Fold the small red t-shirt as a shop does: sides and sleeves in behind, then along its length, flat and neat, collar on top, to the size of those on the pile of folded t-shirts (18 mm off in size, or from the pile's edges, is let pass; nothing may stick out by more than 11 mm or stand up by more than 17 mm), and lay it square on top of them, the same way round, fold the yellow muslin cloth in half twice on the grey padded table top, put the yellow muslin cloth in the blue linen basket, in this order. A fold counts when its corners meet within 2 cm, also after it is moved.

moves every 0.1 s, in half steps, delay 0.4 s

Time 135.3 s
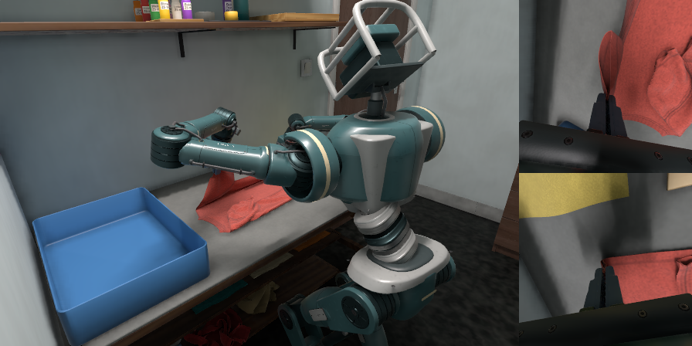C523 R520628576476594525565535432003e608583566 L457608510477595523566533432002e446555425

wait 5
R502502500e502498500 Le500492498
Re502494500
Re502492500 Le498488500
Re502490498 L500504500e498486500
Re502486498 Le498480500
R500502500e502484498 Le498478500
Re502482498 Le498476500
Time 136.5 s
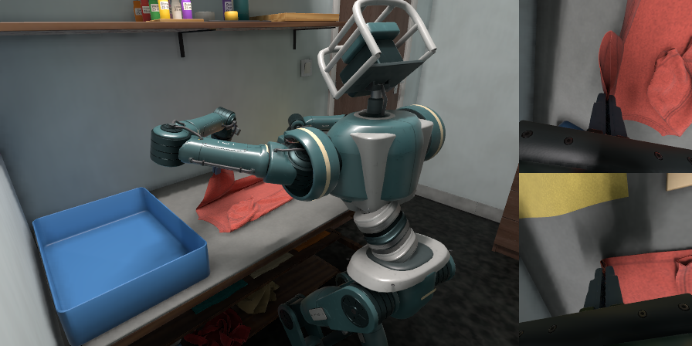C523 R520629575476594525565535432003e609582566 L457608510477594524566533432002e446554425

Re502482498 Le498476502
Re501484496 Le497480503
Re501482496 L502500500e497476503
R502500500e501480496 L502500500502500500500e498472502
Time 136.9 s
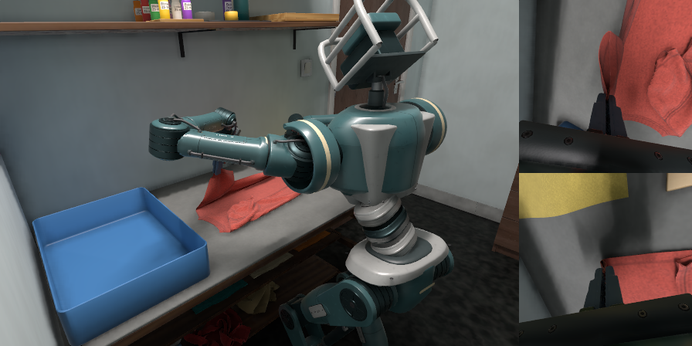C523 R520629576476594525565535432003e609579566 L457608510477595523566533432002e446550426

Re501480496 Le497474505
Re499478494 Le497472507
Re499476494 Le498468509
Re499476494 L500500500e498468509
